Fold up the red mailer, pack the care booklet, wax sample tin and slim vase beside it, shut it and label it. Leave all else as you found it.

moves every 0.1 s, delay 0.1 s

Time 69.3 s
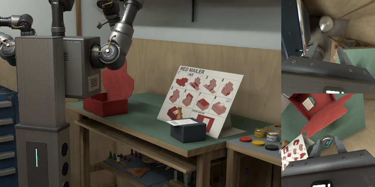C511 R470549822524596515473492596042e495471766 L344588862508597525589482543064e282514827

R441517503497488497500
R453538501497489497500
R472556499498492498500
R487566497498495499500
R498569495499497500500
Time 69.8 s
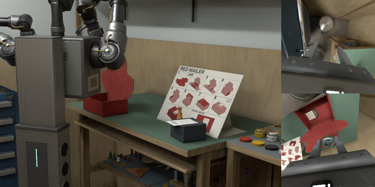C511 R444559823527595515456499590042e474473777 L344588862508597525589482543064e282514827

R504570493499498500500e501532538
R509569493500498500500e502534536
R512569493e504541538
R514569493e506547539
R515564494
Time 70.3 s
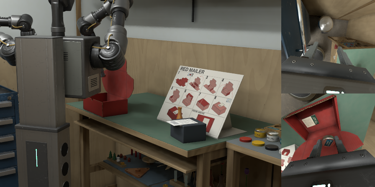C511 R446592820528595515453500588042e475489795 L344588862508597525589482543064e282514827

R510543496
hold
R500502498
hold
hold
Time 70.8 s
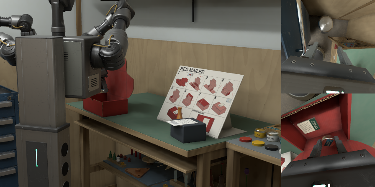C511 R450609819527595515453500588042e476502805 L344588862508597525589482543064e282514827

R499520501500497500500
R497540502499495500500
R496554502499493500500
R495552502500493500500
R497540500e497542517
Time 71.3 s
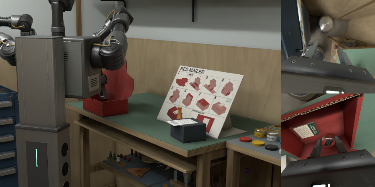C511 R449621819527595515448501586042e473512810 L344588862508597525589482543064e282514827

R499525499501498500513e502531511
R500511499e506518506
R500504500e502506502
hold
R500496500 L500496500
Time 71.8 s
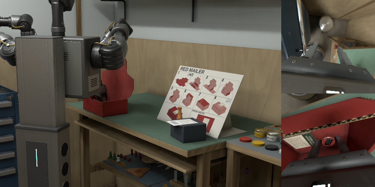C511 R448633819526595517445500583056e473525815 L345588862508597525589482543064e282514827

R500478500 L500478500e502482490
R501458500 L500457500e503471483
R501445500 L500442499e506460476
R500443497 L501443497e507465478
R497447490498499500500 L501462499e506477485
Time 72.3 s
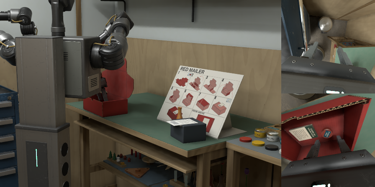C511 R448620819526595517445500583055e475514811 L344575863508597525589482543064e283505822

R494453481497498500500 Le503491494
R489463469499499500500 L499499502
R487474461501501500500 L499501501
R490487469
R496495484
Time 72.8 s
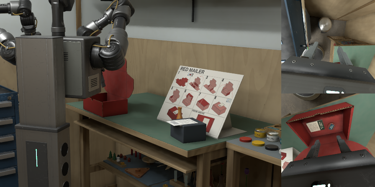C511 R445600809526595517444500583055e475496801 L344565863508597525589482543064e285499818

R500500497500501500500
R501501501
hold
hold
hold
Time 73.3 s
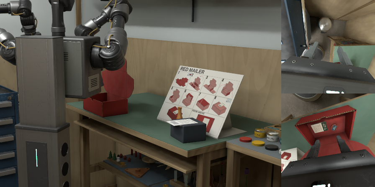C511 R444599805526595517445500583055e473494800 L344565863508597525589482543064e285499818

hold
R499499499 L500500500
R498499499 L499501500
hold
hold
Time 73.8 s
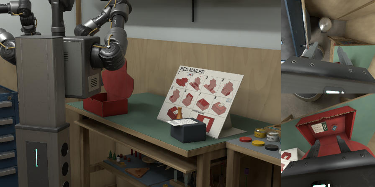C511 R443598805526595517445500583055e473494799 L344565862508597525589482543064e284499818

hold
hold
B500500499
B500500493
B500500483
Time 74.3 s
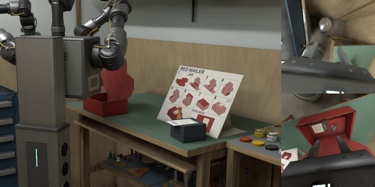C511 R443598805526595517445500583055e473494799 L344565862508597525589482543064e284499818

B500500470
R502500500 L503499501 B500500459
B500500448
R502500499 B500500439
B501500431
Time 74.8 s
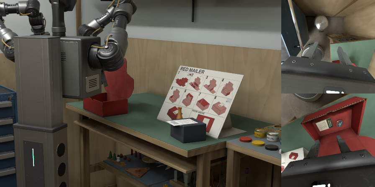C511 R452598799528595514455500589055e480494790 L360565868511597524593482532064e296499830

L501500499 B501500425
B501500422
B501500418
R501500499 B501500418
B501500420
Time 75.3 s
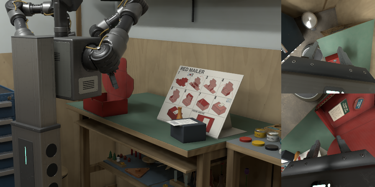C511 R469598782530595506480500598055e494494766 L399565874516597520598482506064e327499855

B501500422
B501500428
B501500434
B501500442
B501500451
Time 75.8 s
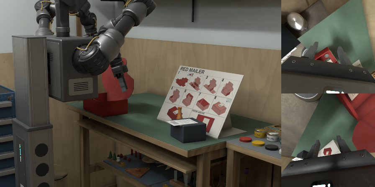C511 R481598762531595498508500600055e501494739 L439565868521597515596482479064e364499870

B501500462
R499499501 L498500501 B501501473
B500501486
L498500501 B497501496
B487500503
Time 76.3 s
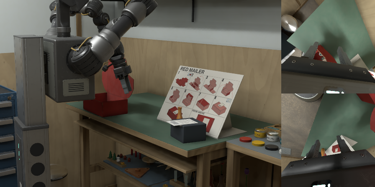C511 R485598751530595494520500598055e502494727 L456565862523597512593482467064e382499873

B473500507
R497499498 B458500513
B447499517
B440498519
B437498518
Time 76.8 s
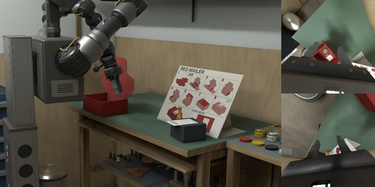C511 R471598745530595494520500598055e488494720 L442566856522597512593482468064e367499866

B439498516
B445498514
B454498511
B467498507
B482499504
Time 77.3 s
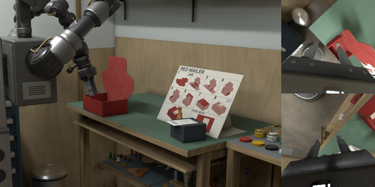C511 R445598735531595495516500599055e462494711 L410565845523597513594482472064e335499851

hold
hold
hold
hold
hold
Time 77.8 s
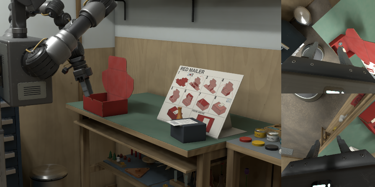C511 R440598734531595495514500599055e458494710 L404566843522597513595482473064e329499849

hold
hold
hold
hold
hold
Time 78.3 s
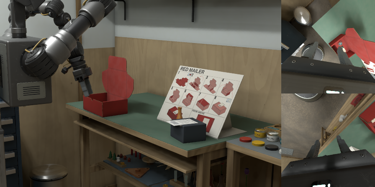C511 R439598733531595495515500599055e458494709 L404565842522597513594482473064e330499849

R503500501502502500493 L502500499498499499470 B500500500
R521505512509513500500 L516507496488493497500
R542509524518527500500 L533514493476486495500
R559509528525536500500 L545516495468482494500
R566506523528540499500e537517467 L549512499466481493500
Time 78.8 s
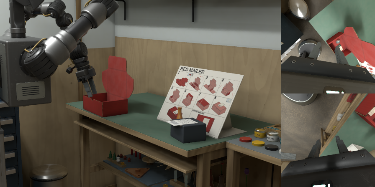C511 R446600737531595501530490595048e463497706 L409567841525597502596476483040e332503851

R568500513529541499500e535514460 L547507503465481495500
R567495505530542498500e531512457 L545503505465481497500
R567491496531543498500e529512453 L544503510464481501500
R568491490531543499500e525513453 L545504513464481504500
R567492484531541499500 L545508517463482505500
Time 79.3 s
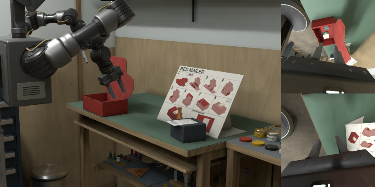C511 R477600743540589521579455542048e479504688 L431571842536584458592475529034e343515858

R565492479532539497500 L542511517465483505500
R561493474533537496500 L527509512476488503500
R557495471534535494500 L512503505
R553500468534534494500e514524466
R550504466534534493500e512526477
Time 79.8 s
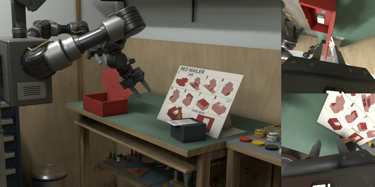C511 R508597733561572533579451463048e489513665 L447575849543562434584501555034e357527860

R548511466535534494500e511528487
R545519468534534494500
R541527468534534494500
R535531470532532494500
R521522480522521495500
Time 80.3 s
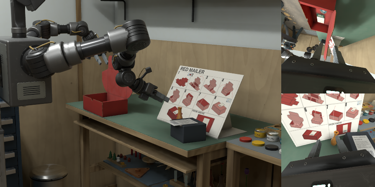C511 R530603717584548525537483409048e495527660 L447575848543562434584500555034e356527860

R509510492
R502501499
hold
hold
hold
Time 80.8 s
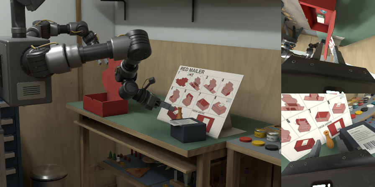C511 R535609712590540518519500402048e496535666 L447575848543562434584500555034e356527860

hold
hold
R501500500 L500500500
hold
hold
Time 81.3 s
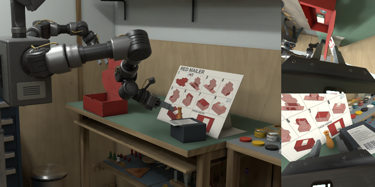C511 R536609712590540517519500402048e496535666 L447575848543562434584500555034e356527860

hold
hold
R514508504500501501500 L500500500
R527515507e504515471
R533517506e504518466
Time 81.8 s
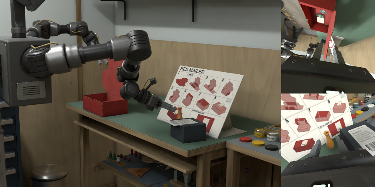C511 R537610713590541517519500402048e497535665 L447575849543562434584500555034e357528860

R526512504500500500460e502515475
R514505503500499500460e501507485
R504500502500499500460e500502492
R499499501501499500460e501499497
hold
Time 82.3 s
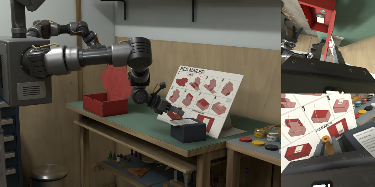C511 R547615715590541516518500402026e498541655 L447575848543562434584500555034e357528860

hold
R500497501
R497478505503501504500e499498489
R491457511507501510500
R479451522514503519500e495470493
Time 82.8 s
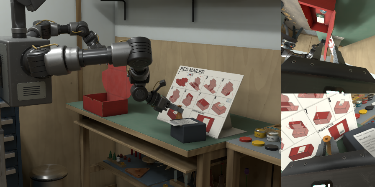C511 R547610716588543517518503402016e498541654 L447575849543562434584500555034e357528860

R466458533520504526500e493463504
R455470542522505530500
R449477546521504530500
R445484547520504528500
R443488546518504526500
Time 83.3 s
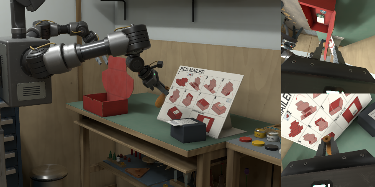C511 R528594733566569531503538408016e495528654 L447575849543562434584500555034e357528860

R441493545515505525500e496489528
R441496545511507524500e495489537
R441500544505511524500e490482548
R441503544501513525500e484478555
R442506542499514525500e481480556
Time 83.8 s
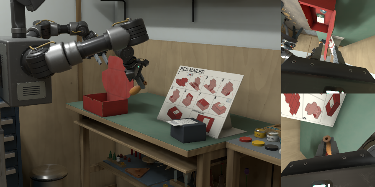C511 R504591752542582539477552418016e493522669 L447575848543562434584500555034e357528860

R442507542499514524500e482491553
R442509542499513523500e484503551
R443511543499513522500e485512548
R445513544500513522500e485517546
R446515545500512522500e484521545
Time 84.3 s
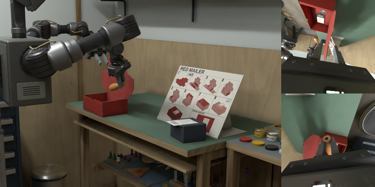C511 R477595772516594531442534426016e484519694 L447575848543562434584500555034e357528860

R448517546500512521500
R449519546499512520500
R451521548500512520500
R457521546500511519500
R472515531500507513500
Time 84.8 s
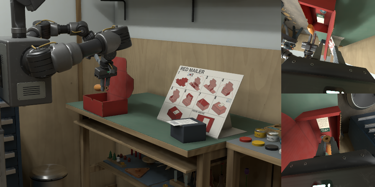C511 R450604796487595529419507442016e476531715 L447575849543562434584500555034e357528860

R488506514
hold
R500499498501500500500
hold
hold
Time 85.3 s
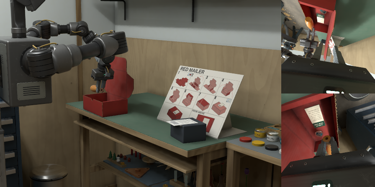C511 R444607802480593530416500446016e471537722 L447575848543562434584500555034e357528860

R501521499
R502542496
R502558494e507536498
R502554495
R501542497
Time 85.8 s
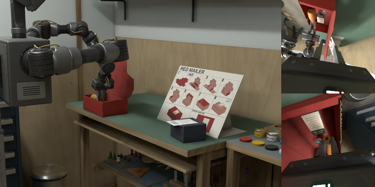C511 R445623801480593530416500445016e473545721 L447575849543562434584500555034e357528860

R500525499500500500511
R500511499
hold
hold
R500496500
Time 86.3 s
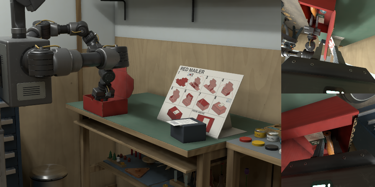C511 R445632800480593530416500445027e473553722 L447575849543562434584500555034e357528860

R500475500
R500450500501500500537
R501433497
R502433491502500502500e507459486
R508443478505501505500e523471465
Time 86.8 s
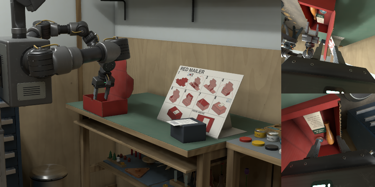C511 R445617800480593531416500445055e474544720 L447575849543562434584500555034e357528860

R518456463508503509500e538489444
R529470452510504510500e545504428
R538480449510503511500e542514422
R544490451510502510500e534518422
R548494455510502510500
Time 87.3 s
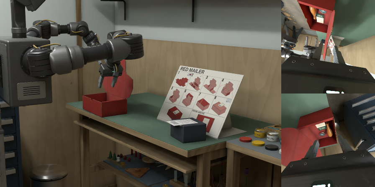C511 R455597784471586543414497449064e490538695 L447575848543562434584500555034e357528860

R552498463512502510500
R557499471514501510500
R562501484518499511500
R564500499522498511500
R558499521523498510500
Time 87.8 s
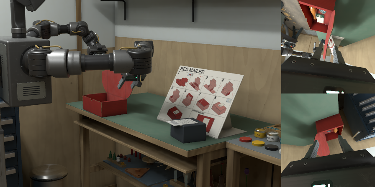C511 R483595767458566562415494448064e498550664 L447575848543562434584500555034e357528860

R552497540522499509500
R540495556519499508500
R531495559516499507500
R517496542511500504500
hold
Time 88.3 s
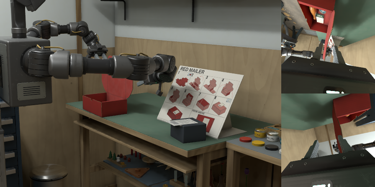C511 R503593785449538577417499445064e495559680 L447575849543562434584500555034e357528860

R500499503
hold
hold
R494500503 L509514486
R489500505 L518527471
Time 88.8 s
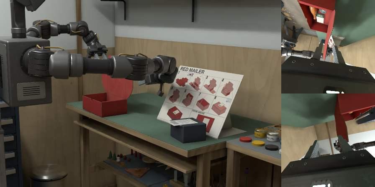C511 R505593789449534579416500445064e494559685 L447575848543562434584500555034e357528860

R486499505 L524536458
R488499503 L524532460500501499466e513521501
R491499502 L517522472
hold
L501501498
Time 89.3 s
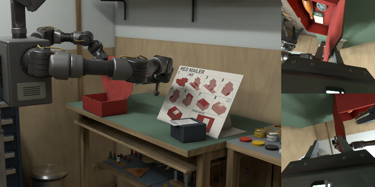C511 R500593791449534579416500446064e494562683 L457588833543562434584500554020e362537861

hold
hold
R499500499
R494499497
R487499494
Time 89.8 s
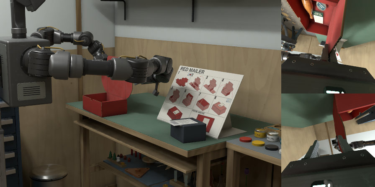C511 R500593791449534579416500445064e494562683 L457588833543562434584500554003e362537861

R480500492e504508479
R474500492e504509478
R468500496
R463500502
R462499511
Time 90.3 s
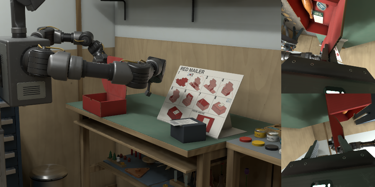C511 R489593788449534579416500446064e496565675 L456588833542562433585500553002e362537861

R465499519
R472499526
R479500530
R487500531
R493500529500500501460
